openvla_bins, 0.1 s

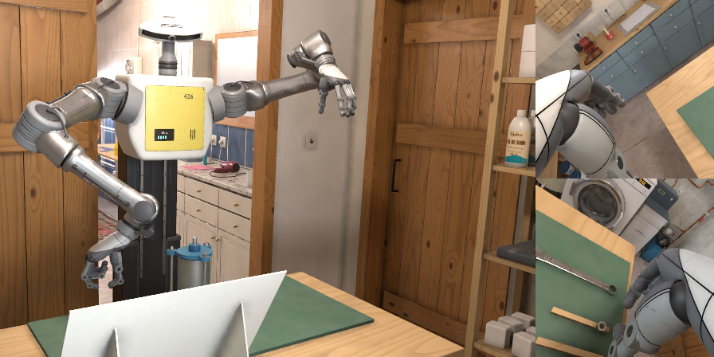R -430 285 1496, -4 98 17, -91 3 -40, 11, tips 16 31 123, 18 70 124, 7 47 80, -11 44 71. L 198 -209 1769, -4 99 16, -56 -16 81, 104, tips 9 10 133, 25 -112 135, 7 -113 135, -11 -113 131. Base. Camera 626, 4 -99 -16

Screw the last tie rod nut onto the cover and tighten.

127 132 128 129 118 126 27 128 128 128 128 128 128 128 128 128 128 128 128 128 128 128 128 128 128 255 128 128 128 128 128 128 128 128 128 128 128 128 128 128 128
